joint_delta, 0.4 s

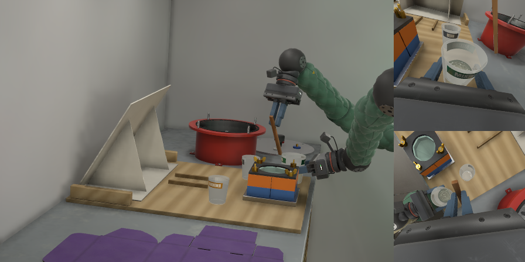R joints 56 77 -26 113 -79 96 -12, 645 -508 190, 30 32 -90, 72 -69 0, 11. L joints 117 -15 -112 106 31 -72 -60, 600 -449 51, 82 -47 -32, -50 -87 0, 68. Torso joints 458. Base. Camera 1301 1446 576, -20 -96 -21, -98 19 7

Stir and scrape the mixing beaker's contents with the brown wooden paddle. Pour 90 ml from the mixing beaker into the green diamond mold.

R585451395479405647715489 L498499498500497498502496 T504 B500500500
